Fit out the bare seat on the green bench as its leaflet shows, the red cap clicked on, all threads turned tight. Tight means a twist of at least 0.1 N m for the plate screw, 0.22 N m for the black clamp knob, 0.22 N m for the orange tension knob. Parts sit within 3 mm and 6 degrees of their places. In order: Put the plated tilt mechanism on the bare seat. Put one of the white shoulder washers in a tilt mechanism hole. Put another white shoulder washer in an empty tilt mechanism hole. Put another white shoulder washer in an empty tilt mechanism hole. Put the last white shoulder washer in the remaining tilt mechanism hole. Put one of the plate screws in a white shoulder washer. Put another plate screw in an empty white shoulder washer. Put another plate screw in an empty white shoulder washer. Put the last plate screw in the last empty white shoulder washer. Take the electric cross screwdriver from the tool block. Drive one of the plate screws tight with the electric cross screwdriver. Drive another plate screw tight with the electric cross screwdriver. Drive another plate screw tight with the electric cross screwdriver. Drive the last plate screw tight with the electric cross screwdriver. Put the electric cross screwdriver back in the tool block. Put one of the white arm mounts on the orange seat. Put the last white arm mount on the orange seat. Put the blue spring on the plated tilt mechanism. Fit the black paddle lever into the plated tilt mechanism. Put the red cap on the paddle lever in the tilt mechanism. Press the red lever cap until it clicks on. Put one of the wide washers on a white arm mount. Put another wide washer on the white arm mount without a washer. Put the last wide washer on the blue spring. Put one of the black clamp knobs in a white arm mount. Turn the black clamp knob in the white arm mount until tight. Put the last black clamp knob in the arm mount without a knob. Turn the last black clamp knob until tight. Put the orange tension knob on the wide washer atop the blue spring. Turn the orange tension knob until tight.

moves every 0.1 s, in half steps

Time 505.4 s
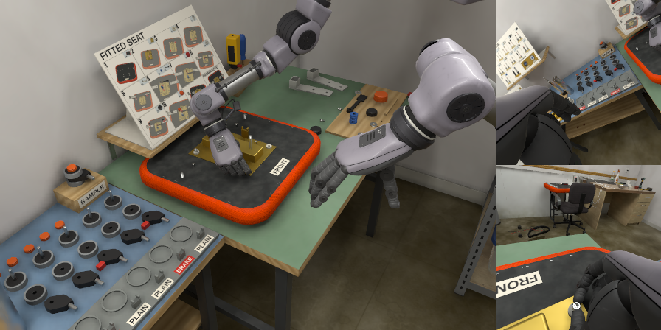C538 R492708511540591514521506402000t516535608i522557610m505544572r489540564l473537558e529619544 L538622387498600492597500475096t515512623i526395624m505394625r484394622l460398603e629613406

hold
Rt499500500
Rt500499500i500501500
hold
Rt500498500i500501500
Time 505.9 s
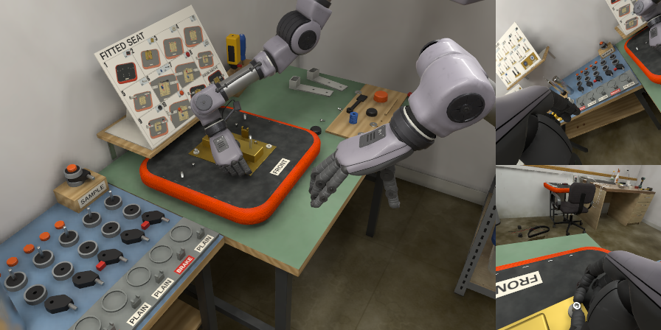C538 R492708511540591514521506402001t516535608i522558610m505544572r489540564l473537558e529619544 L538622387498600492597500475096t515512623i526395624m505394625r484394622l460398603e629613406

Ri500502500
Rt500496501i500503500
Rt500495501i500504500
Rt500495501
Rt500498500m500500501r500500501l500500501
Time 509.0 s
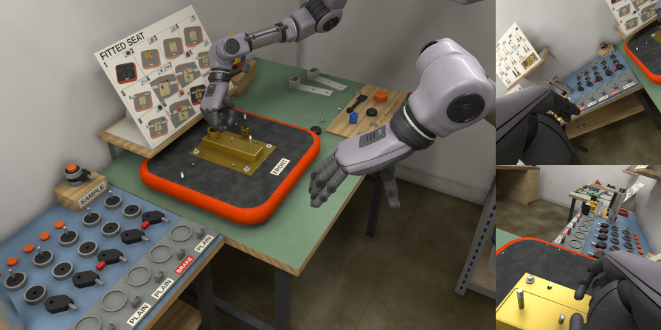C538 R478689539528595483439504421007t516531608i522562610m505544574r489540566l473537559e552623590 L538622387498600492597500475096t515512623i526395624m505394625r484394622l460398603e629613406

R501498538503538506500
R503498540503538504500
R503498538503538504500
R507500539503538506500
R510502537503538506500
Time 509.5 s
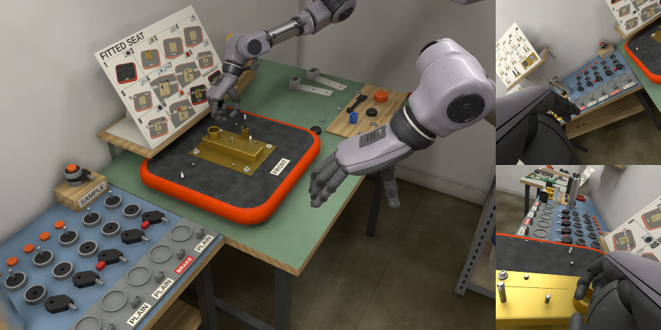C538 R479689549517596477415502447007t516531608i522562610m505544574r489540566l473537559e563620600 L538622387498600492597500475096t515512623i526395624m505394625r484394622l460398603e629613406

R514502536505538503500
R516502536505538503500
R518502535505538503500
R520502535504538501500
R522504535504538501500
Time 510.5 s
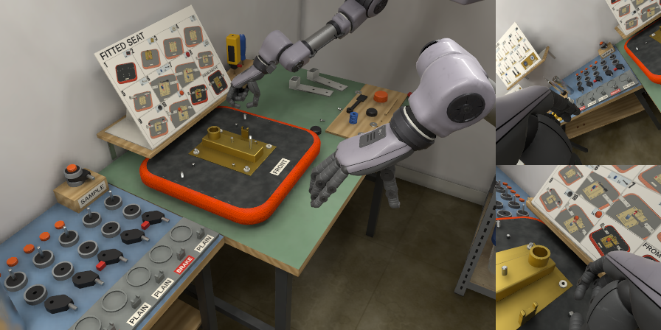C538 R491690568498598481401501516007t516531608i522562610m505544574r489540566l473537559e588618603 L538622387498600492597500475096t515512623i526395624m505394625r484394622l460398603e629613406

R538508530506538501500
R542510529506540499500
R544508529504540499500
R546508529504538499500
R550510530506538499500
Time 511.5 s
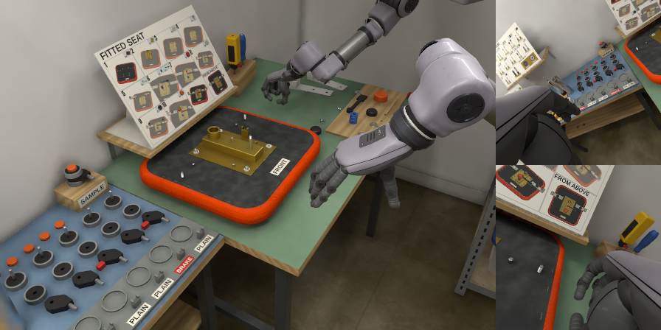C538 R518695584491599494437499578007t516531608i522562610m505544574r489540566l473537559e608615594 L538622387498600492597500475096t515512623i526395624m505394625r484394622l460398603e629613406

R563514526505538495500
R565516525503538495500
R569516525503538495500
R573518524503538495500
R573520522503538495500
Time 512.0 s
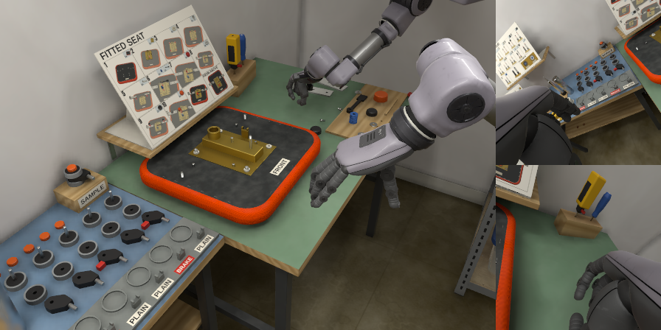C538 R537700591493600500468498595007t516531608i522562610m505544574r489540566l473537559e616613589 L538622387498600492597500475096t515512623i526395624m505394625r484394622l460398603e629613406

R575524524503538495500
R577528523503536495500
R581532522503538493500
R572536520501534494500
R562538516501528496500
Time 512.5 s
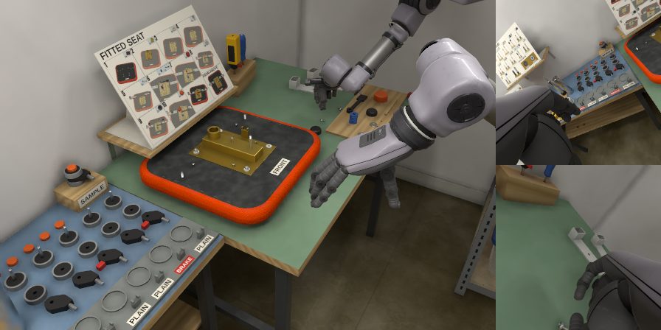C538 R558708596498600503501497600007t516531608i522562610m505544574r489540566l473537559e621611585 L538622387498600492597500475096t515512623i526395624m505394625r484394622l460398603e629613406

R541534511500518498500
R521526504500510498500
R508516501
R504510499
R502506502500500500500
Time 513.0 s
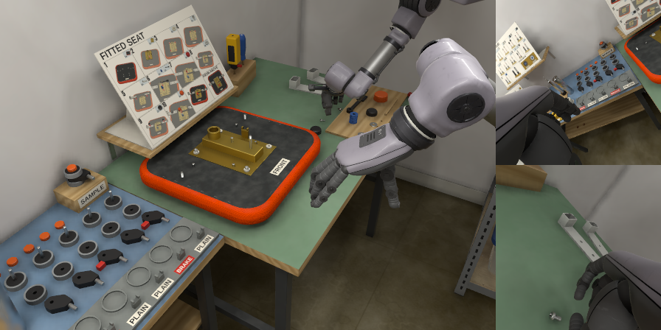C538 R562714597499600503508497600007t516531608i522562610m505544574r489540566l473537559e620612584 L538622387498600492597500475096t515512623i526395624m505394625r484394622l460398603e629613406

hold
hold
hold
R498516498500498500500
R494534499500496500500
R491542497500496500500
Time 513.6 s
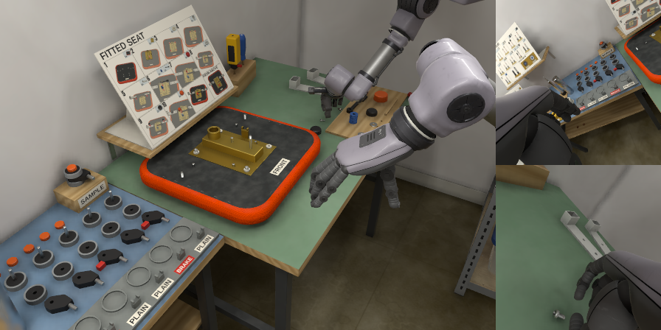C538 R562717597499600503506497600007t516531608i522562610m505544574r489540566l473537559e618614583 L538622387498600492597500475096t515512623i526395624m505394625r484394622l460398603e629613406

R494540499500496500500
R496530499
R498522500
R500512500
hold
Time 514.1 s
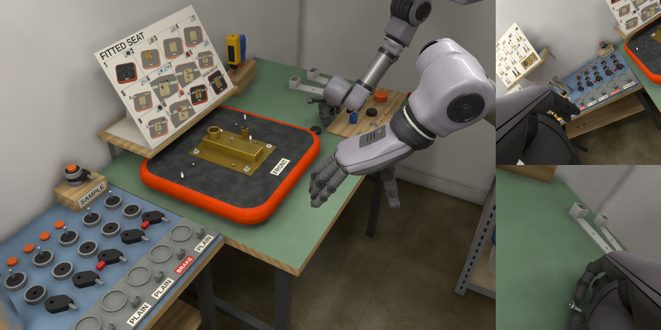C538 R561725597499600503505497600007t516531608i522562610m505544574r489540566l473537559e613617581 L538622387498600492597500475096t515512623i526395624m505394625r484394622l460398603e629613406

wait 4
Rt500502501i500496500
Rt500504501i500495500
Rt500504500i500495499
R500502502t500503500i500494500
Rt500503500i500495500
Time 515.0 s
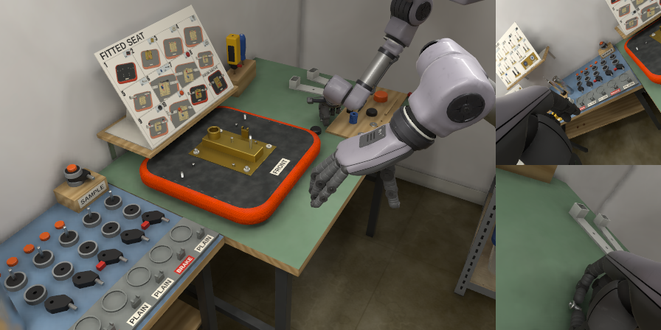C538 R561725597499600503505497600000t516535608i522556609m505544574r489540566l473537559e613617581 L538622387498600492597500475096t515512623i526395624m505394625r484394622l460398603e629613406

Ri500495500
Rt500503501i500495500
Rt500503500
Rt500500499i500499499
Rt500502498i500498497m500500498r500500499l500500499
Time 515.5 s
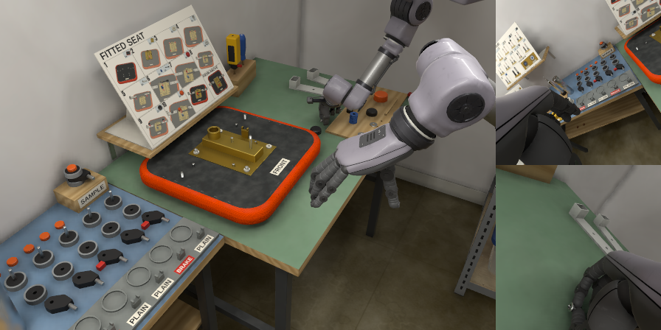C538 R561725597499600503505497600000t516537608i521551610m505544574r489540566l473537559e613617581 L538622387498600492597500475096t515512623i526395624m505394625r484394622l460398603e629613406

Rt501503498i500497497m500500497r500500497l500500497
Ri500496498m500500497
Rm500500497r500500497
Rm500500497r500500497l500500498
Rm500500497l500500498
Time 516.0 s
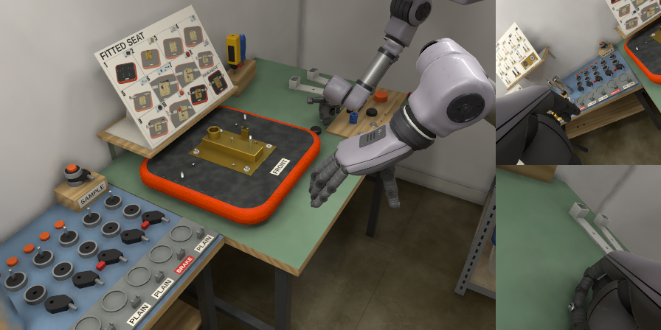C538 R561725597499600503505497600000t516537607i521551609m505544570r489540562l473537556e613618581 L538622387498600492597500475096t515512623i526395624m505394625r484394622l460398603e629613406

Rt501504499m500500497r500500497l500500498
hold
Rm500500497r500501498l500501498
R500498500
R500496500
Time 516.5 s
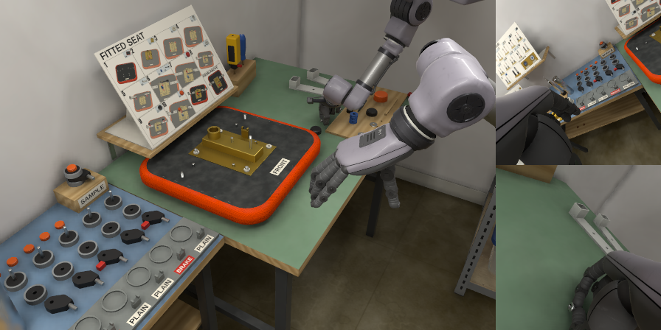C538 R561725597499600503505497600000t516538608i521551609m505544565r488541558l473538553e613617581 L538622387498600492597500475096t515512623i526395624m505394625r484394622l460398603e629613406

R500496500m500501499r500501499l500501499
R500494500
R500490500
R500488500
R502488500
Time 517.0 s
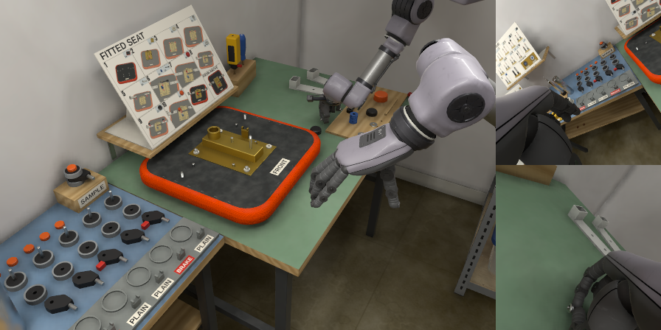C538 R561722597499600503505497600000t516538608i521551609m505545564r488542557l472539552e615616582 L538622387498600492597500475096t515512623i526395624m505394625r484394622l460398603e629613406

R500492500
R500496500
hold
hold
hold
R500492500
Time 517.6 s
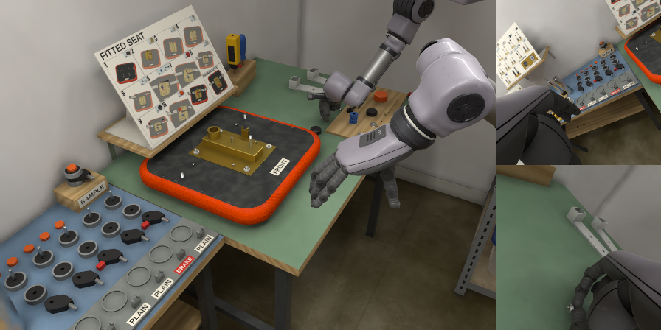C538 R561721597499600503505497600000t516538608i521551609m505545564r488542557l472539552e615616582 L538622387498600492597500475096t515512623i526395624m505394625r484394622l460398603e629613406

R498484500
R496476499500496500500
R493470495500490500500
R486472488500482500500
R477476484500476500500
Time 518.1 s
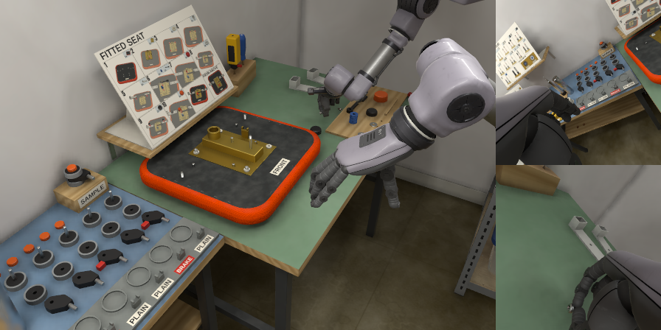C538 R559715596499600503497497600000t516538608i521551609m505545564r488542557l472539552e619613583 L538622387498600492597500475096t515512623i526395624m505394625r484394622l460398603e629613406

R470478479500470500500
R465478476500466500500
R465482476500462500500
R465482476500462500500
R465482476500462500500
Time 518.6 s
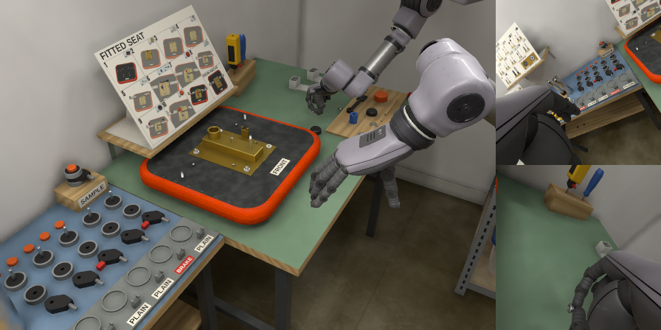C538 R550709590499600503466497594000t516538608i521551609m505545564r488542557l472539552e621612583 L538622387498600492597500475096t515512623i526395624m505394625r484394622l460398603e629613406

R465484476500464502500
R465486476500464502500
R465486476498462500500
R463486476498462500500
R463486476500462500500
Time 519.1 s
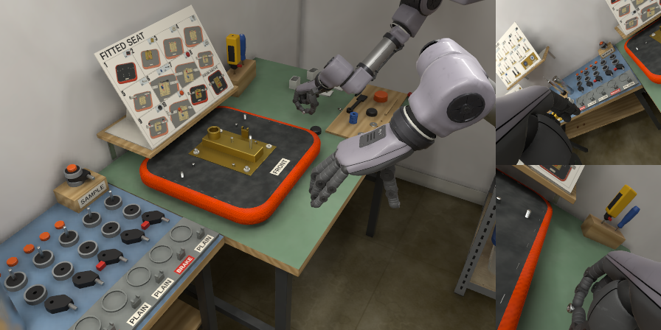C538 R540705583498600502436497576000t516538608i521551609m505545564r488542557l472539552e621611584 L538622387498600492597500475096t515512623i526395624m505394625r484394622l460398603e629613406

R465488476500464500500
R463488476498462500500
R465490476498462500500
R465490476498462500500
R465490476498464502500
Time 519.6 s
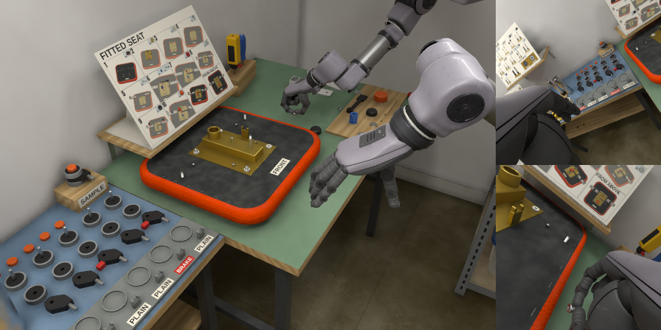C538 R531702577497600501413497550000t516538608i521551609m505545564r488542557l472539552e618612588 L538622387498600492597500475096t515512623i526395624m505394625r484394622l460398603e629613406

R464492478500464502500
R465494476500464500500
R463494474500462500500
R463494476498462500500
R463496476498462500500
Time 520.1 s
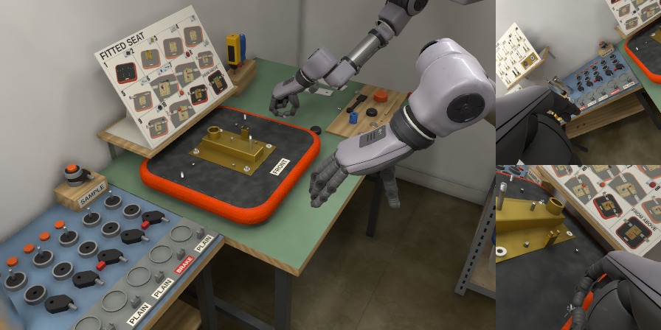C538 R521701570497600500402497517000t516538608i521551609m505545564r488542557l472539552e613614591 L538622387498600492597500475096t515512623i526395624m505394625r484394622l460398603e629613406

R465500476500464500500
R465502476500466500500
R468508479500466500500
R473510482500472500500
R484514489500482500500
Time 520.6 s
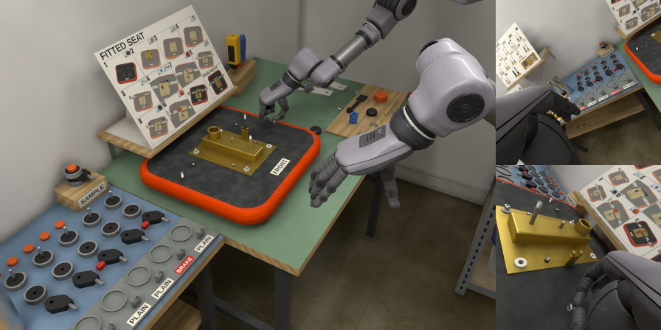C538 R512702564497600499401497486000t516538608i521551609m505545564r488542557l472539552e606617592 L538622387498600492597500475096t515512623i526395624m505394625r484394622l460398603e629613406

R491514493500490500500
R498512498500494500500
R498508498
hold
hold
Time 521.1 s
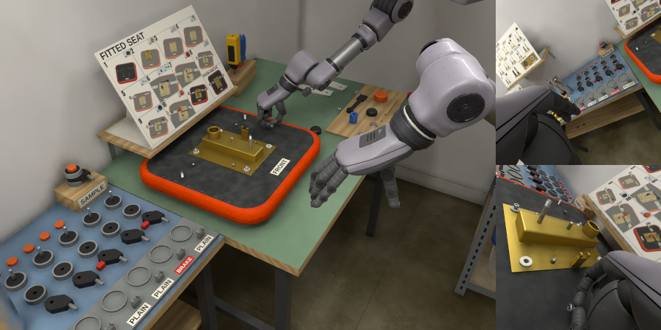C538 R511705563497600499402497481000t516538608i521551609m505545564r488542557l472539552e603619591 L538622387498600492597500475096t515512623i526395624m505394625r484394622l460398603e629613406

hold
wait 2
R500510500
R500520500
R500520500
R500514500
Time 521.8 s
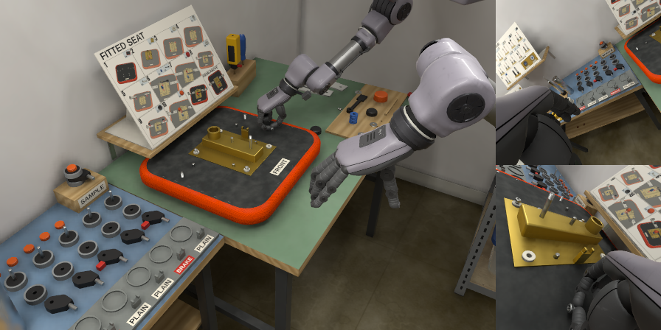C538 R511708563497600499402497481000t516538608i521551609m505545564r488542557l472539552e602619590 L538622387498600492597500475096t515512623i526395624m505394625r484394622l460398603e629613406

R498510500
R500508500500500498500
R500504500
hold
hold
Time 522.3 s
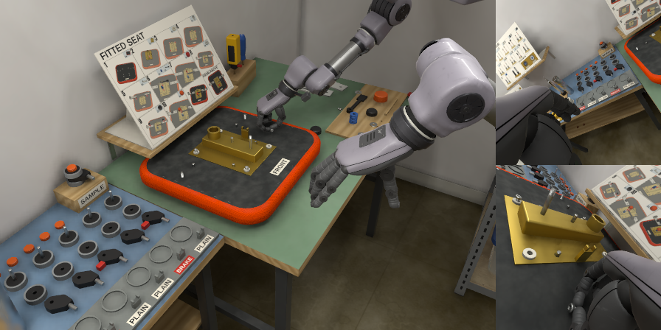C538 R511709563498600498402497481000t515538607i521551609m505545564r488542557l472539552e602620590 L538622387498600492597500475096t515512623i526395624m505394625r484394622l460398603e629613406

Rt500501500i500498499
Rt501500500i500499500
Rt500499500i500501500
Rt500499500
Rt500499500i500502500
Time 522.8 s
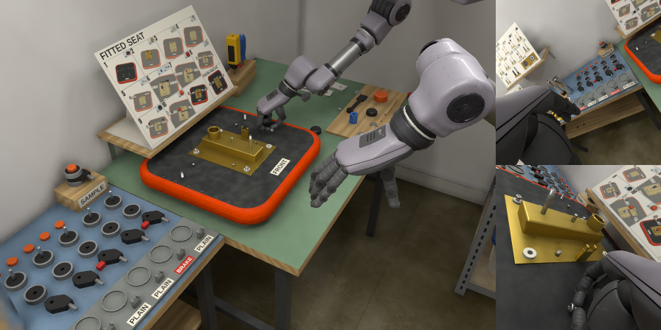C538 R511709563498600498402497481000t515537608i521552609m505545564r488542557l472539552e602620590 L538622387498600492597500475096t515512623i526395624m505394625r484394622l460398603e629613406

Rt500498500i500502500
Rt500494501i500506500
Rt500490501i501510500m500499505r500499504l500499503
Rt500493501i501509500m500499507r500499505l500499505
Rm500499507r500499506l500499505
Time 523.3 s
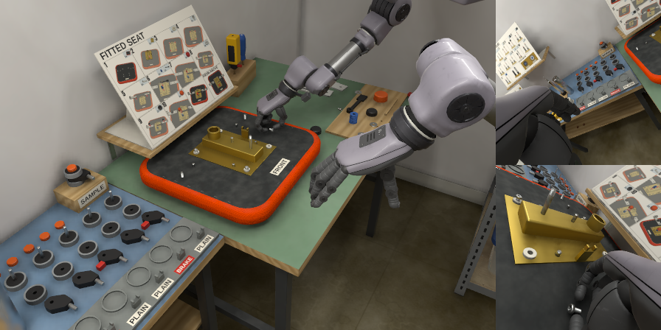C538 R511710563498600498402497481009t515529608i522562609m505543570r489541562l473538556e602620590 L538622387498600492597500475096t515512623i526395624m505394625r484394622l460398603e629613406

Rm500500505r500499505l500499504
Rt500499500m500500503
R500496500
R500490500502498502500t500499500m500500501l500500501
R500486500507498505500t500501500
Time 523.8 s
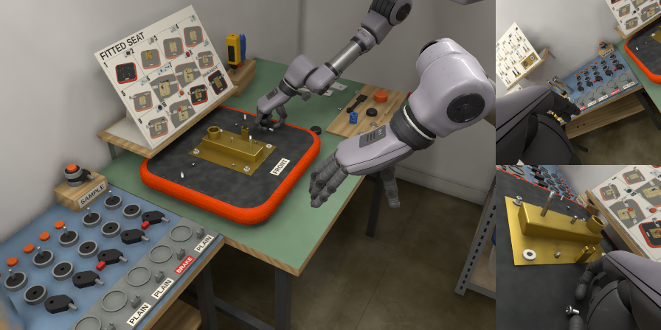C538 R511708563497600500402497480010t515528608i522563609m505543574r489540566l473537559e602620590 L538622387498600492597500475096t515512623i526395624m505394625r484394622l460398603e629613406

R500488500514496508500
R500488498520494511500
R498488498525494514500t500501500
R498490500525494514500
R500492500521494515500
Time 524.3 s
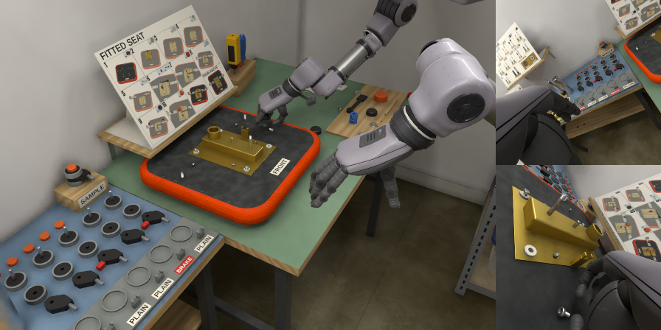C538 R510705564486597519404491474009t515529608i522563609m505543574r489540566l473537559e605620587 L538622387498600492597500475096t515512623i526395624m505394625r484394622l460398603e629613406

R500492500518496513500
R500494500512496508500
R498496500507498505500
hold
R500500500
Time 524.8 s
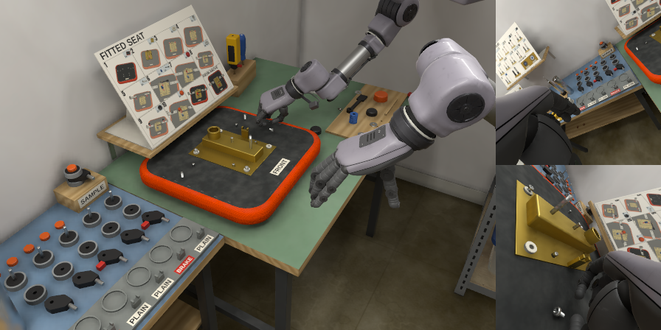C538 R510704564480594527405488471009t515529608i522563609m505543574r489540566l473537559e606620586 L538622387498600492597500475096t515512623i526395624m505394625r484394622l460398603e629613406

hold
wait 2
R502500500507498505500
R504502497514496508500t501503499i500497499m500500499r500500499l500500499
R506506497518496511500t500501500i500499500m500500501r500500501l500501500
R505506495520498513500t500501500i500499500m500500501l500501500
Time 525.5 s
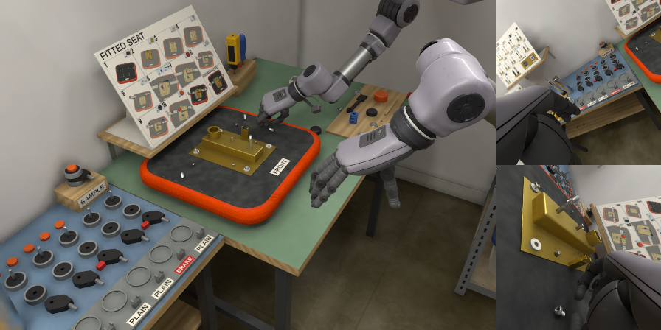C538 R510704564474590534406485468006t516531608i522561609m505543574r489540565l473538559e606620585 L538622387498600492597500475096t515512623i526395624m505394625r484394622l460398603e629613406

R505506495523498514500t500503499i500497499m500500498r500500499l500500499
R505506495523496516500t500499500i500500501m500501500r500499500l500499500
R505506495523496516500t500502499i500498499m500500499r500500499
R506506497521496515500t500499501i500501501m500500501r500500501l500500501
R505508495521498515500
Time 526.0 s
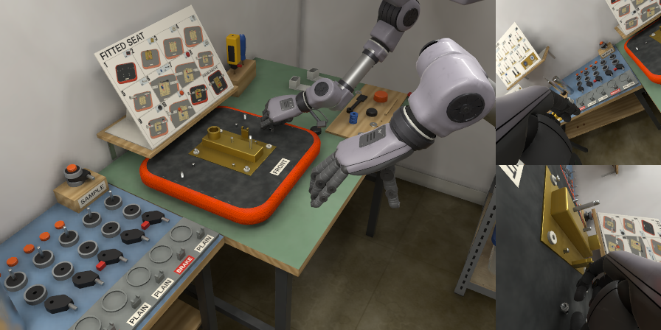C538 R511705563461576551410480462005t516532608i522560609m505544573r489540565l473537559e605622581 L538622387498600492597500475096t515512623i526395624m505394625r484394622l460398603e629613406

R506508497521498517500
R503506495519498515500i500501500
R504506497517498513500
R502512498510500508500
R502518500505500503500
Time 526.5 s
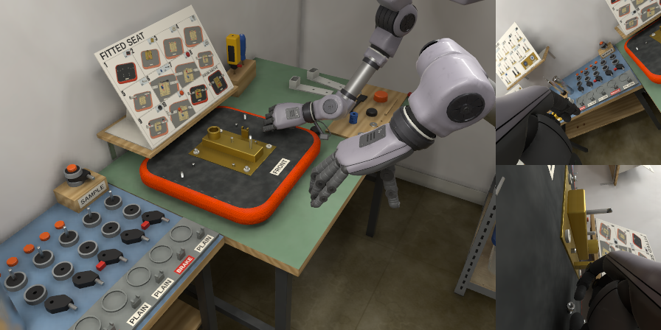C538 R512707563452562562413475457006t516531609i522561609m505544574r489540566l473538560e602624577 L538622387498600492597500475096t515512623i526395624m505394625r484394622l460398603e629613406

R500514500
hold
hold
hold
Rt502503500i500497500
Rt501505500i499495500
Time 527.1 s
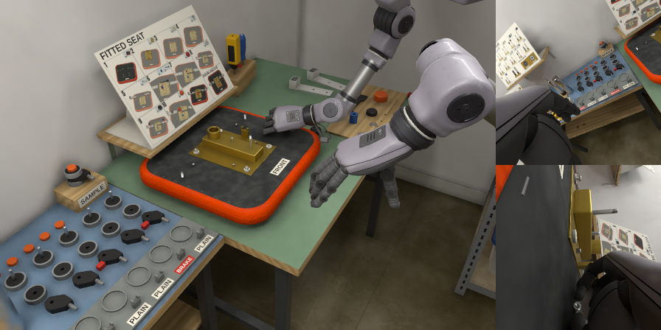C538 R512708563451561562413475457004t514533608i522560609m505544574r489540566l473538560e601625576 L538622387498600492597500475096t515512623i526395624m505394625r484394622l460398603e629613406

hold
Ri500495500
Rt501498500i500495500
Rt501498500i500499500r500500499l500500499
Rm500500499
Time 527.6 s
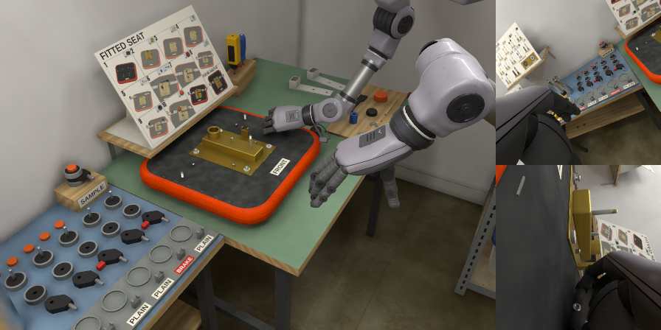C538 R511708563451561562413475457001t515534608i522556610m505544574r489540566l473538559e601625576 L538622387498600492597500475096t515512623i526395624m505394625r484394622l460398603e629613406

Ri500501499r500500498
Rt500501500i500499500m500500498l500500499
hold
hold
hold
R503502504
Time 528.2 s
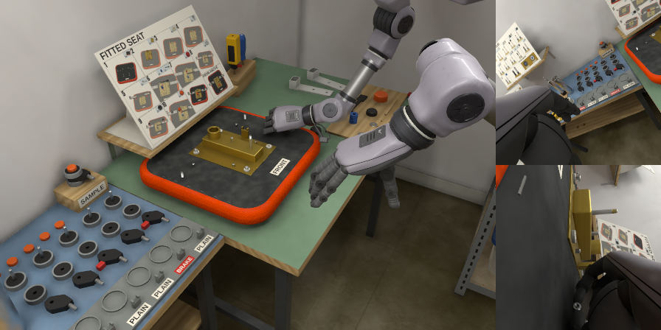C538 R512708563451561562413475457001t515535608i522557610m505544572r489540564l473538558e601625576 L538622387498600492597500475096t515512623i526395624m505394625r484394622l460398603e629613406

R503500504
R502498502
hold
R500496500t500501500i500499499
R500494500
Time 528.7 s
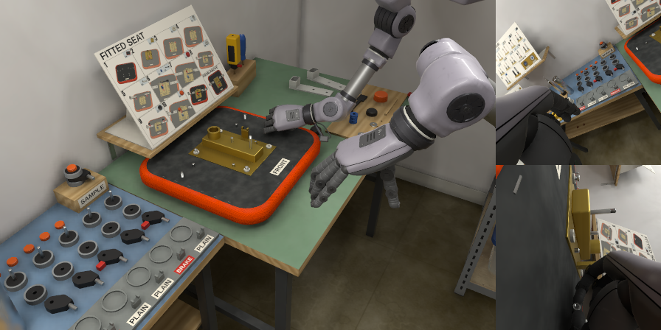C538 R512707563451561562413475457000t515535608i522556610m505544572r489540564l473538558e602624577 L538622387498600492597500475096t515512623i526395624m505394625r484394622l460398603e629613406

R500494500
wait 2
R500500500
hold
R500498500
R500486500
R498474500500502500500
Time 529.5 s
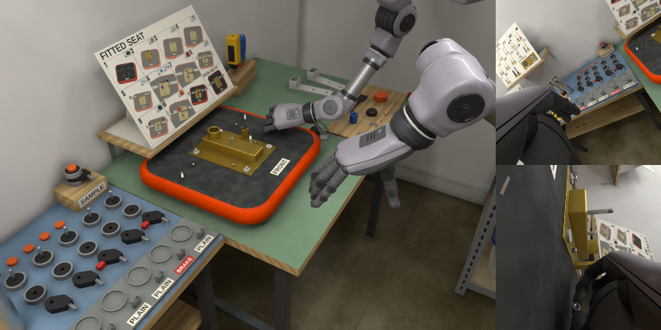C538 R512705563451561562413475457000t515535608i522556609m505544572r489540564l473538558e603624577 L538622387498600492597500475096t515512623i526395624m505394625r484394622l460398603e629613406

R492466499495508497500
R486464500490514492500
R478468500486520490500
R476474500482524489500
R473480499482526489500
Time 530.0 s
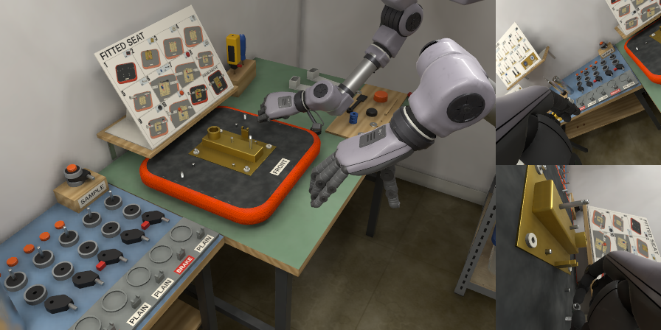C538 R508697563465571561406478472000t515535608i522556609m505544572r489540564l473538558e606623574 L538622387498600492597500475096t515512623i526395624m505394625r484394622l460398603e629613406

R473484499482526491500
R473486499481528493500
R476488500479528494500i500499500
R474490500479528494500
R474490502479528494500
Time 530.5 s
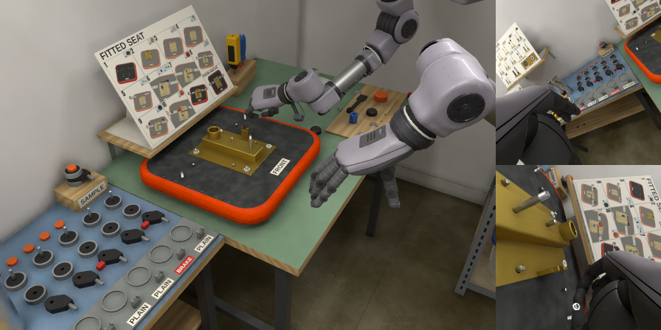C538 R502694563485584552402482501000t515535608i522556610m505544572r489540564l473538558e601626569 L538622387498600492597500475096t515512623i526395624m505394625r484394622l460398603e629613406

R474492502479526496500
R476494502479526498500
R476496500478528500500
R476496500478528500500
R476496502478528502500
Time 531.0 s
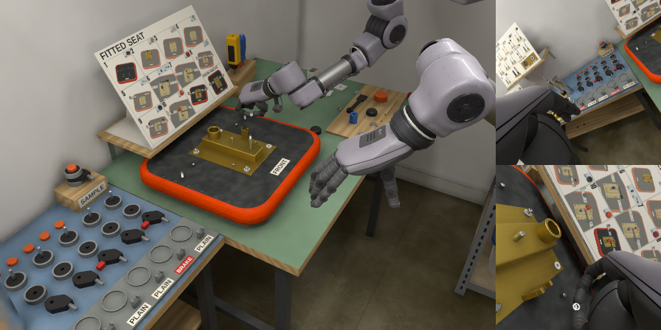C538 R496693563498594535405488528000t515535608i522556610m505544572r489540564l473538558e593629568 L538622387498600492597500475096t515512623i526395624m505394625r484394622l460398603e629613406

R476496504478528504500
R476498502478528504500
R478500502478528504500
R476500504479530506500
R478500504479530508500
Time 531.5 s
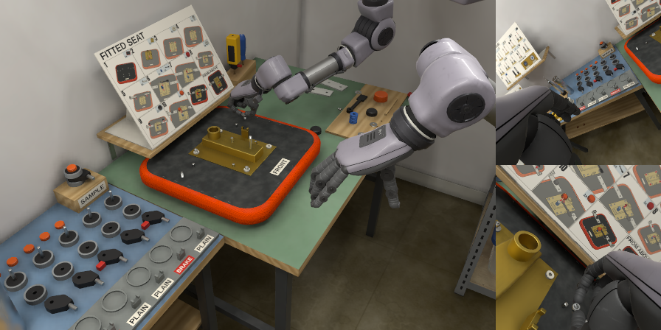C538 R490693563501599515417493555000t515535608i522556610m505544572r489540564l473538558e586630569 L538622387498600492597500475096t515512623i526395624m505394625r484394622l460398603e629613406

R478502502479530510500
R480504501480530512500
R480504503482530511500
R480504503482530511500
R478506502482530513500
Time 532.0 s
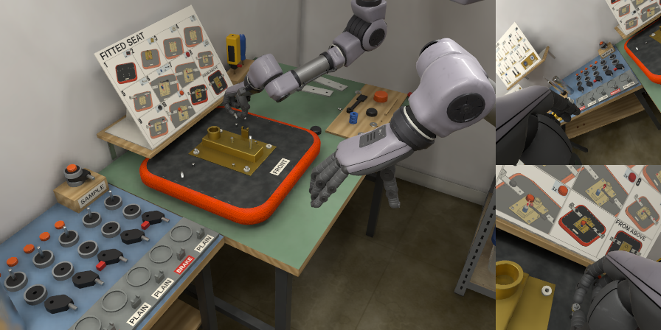C538 R484694563492600497436497577000t515535608i522556610m505544572r489540564l473538558e580631570 L538622387498600492597500475096t515512623i526395624m505394625r484394622l460398603e629613406

R480508501482530515500
R482510501485530517500
R480510501485530517500
R482512499485530517500
R482516499487530518500
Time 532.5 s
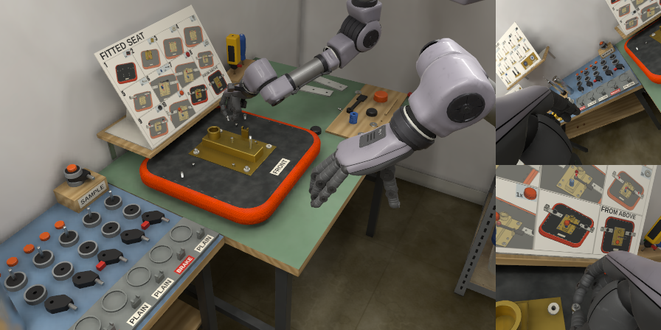C538 R478697563474596486460502592000t515535608i522556610m505544572r489540564l473538558e576631570 L538622387498600492597500475096t515512623i526395624m505394625r484394622l460398603e629613406

R484520499489528518500
R486520498491524516500
R490520500494518511500
R494518501497510507500
R498514500
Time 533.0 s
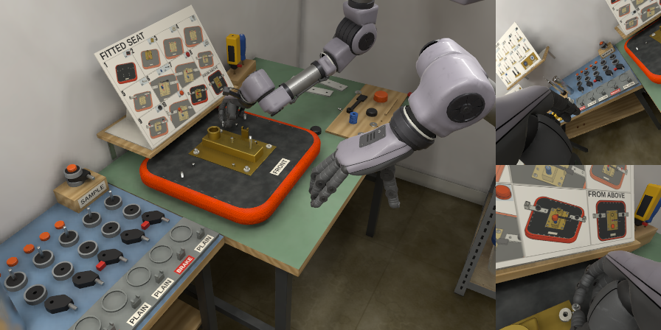C538 R474702563460591486478505597000t515535608i522556610m505544572r489540564l473538558e573631566 L538622387498600492597500475096t515512623i526395624m505394625r484394622l460398603e629613406

R500508500500502502500
hold
hold
hold
R487506498
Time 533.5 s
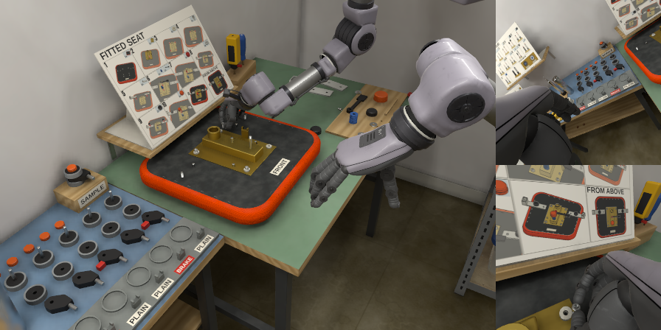C538 R474703563459590487479505598000t515535608i522556610m505544572r489540564l473538558e572631566 L538622387498600492597500475096t515512623i526395624m505394625r484394622l460398603e629613406

R477512498
R481512497
R494512499
R502514500
R502514500
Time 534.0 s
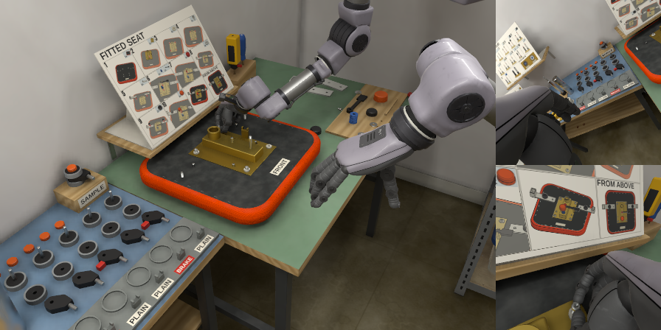C538 R471706562459590486479505598000t515535608i522556610m505544572r489540564l473538558e568632564 L538622387498600492597500475096t515512623i526395624m505394625r484394622l460398603e629613406

Rt501501500
R500502500i500499500
hold
hold
Rt500501500
